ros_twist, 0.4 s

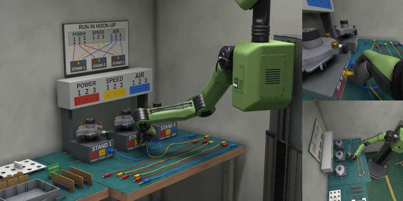R 348 -619 49, 29 -48 -83, -87 -49 -3, 1, tips 13 37 123, 16 62 125, 7 45 63, -11 43 55. Base. Camera 864 1561 733, -25 -95 -21, -97 26 -1

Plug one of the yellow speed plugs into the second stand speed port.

twist: {linear: {x: -0.002, y: 0.001, z: -0.001}, angular: {x: 0.00, y: -0.01, z: 0.00}}
gripper: {position: 0.007}
thumb: {thumb_x: 0.002, thumb_y: -0.012, thumb_z: 0.001}
index: {index_x: -0.001, index_y: 0.008, index_z: 0.001}
middle: {middle_x: 0.000, middle_y: 0.000, middle_z: 0.003}
ring: {ring_x: 0.000, ring_y: -0.001, ring_z: 0.003}
cmd_vel: {linear: {x: 0.000, y: 0.000}, angular: {z: 0.000}}
